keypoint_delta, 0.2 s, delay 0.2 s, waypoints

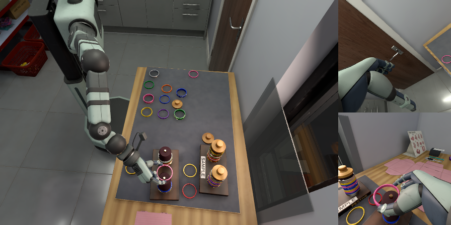R -21 725 220, 71 68 16, 22 0 -98, 36, tips 14 5 105, 13 70 105, 5 37 53, -8 34 48. L -2 461 1048, 0 100 0, -98 0 -18, 81, tips 13 10 103, 18 -89 104, 3 -89 105, -11 -90 102. Base. Camera 893, 1 83 56, 100 -1 0

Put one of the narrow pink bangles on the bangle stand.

R500504489504500483496500513t500513500i501488499m500500500r499501499 L500500502501501499501500499 B500500500
